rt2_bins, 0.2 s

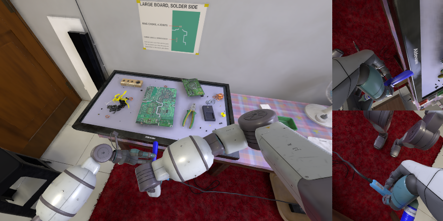R 395 42 522, 64 -9 -76, -76 11 -65, 13, tips 21 42 153, 30 74 154, 7 75 155. L 472 71 610, -2 -100 0, -6 0 100, 19, tips 21 -37 153, 30 -78 154, 6 -75 154. Base. Head 0 52. Camera 230 0 1315, 62 0 -78, 0 -100 0

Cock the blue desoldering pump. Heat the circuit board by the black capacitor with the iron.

0 139 127 128 128 128 128 255 128 128 128 128 128 128 128 128 128 132 128 128 132 133 129 247 128 128 128 128 128 128 128 129 127 128 128 128 128 128
